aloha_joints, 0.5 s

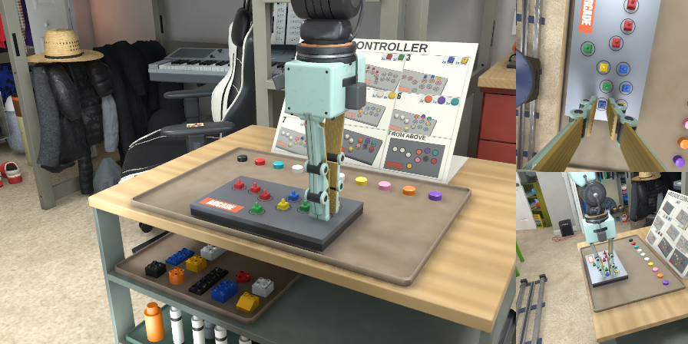R joints -5 49 112 1 19 -85, 744 66 54, 0 0 -100, 100 -1 0, 22. Torso joints 150. Camera 35 -286 418, 77 53 -36, 55 -83 -4
[-0.090, 0.855, 1.950, 0.010, 0.338, -1.480, 0.12, 0.150]

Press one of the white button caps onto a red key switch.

[-0.108, 0.827, 1.909, 0.009, 0.405, -1.461, 0.20, 0.150]
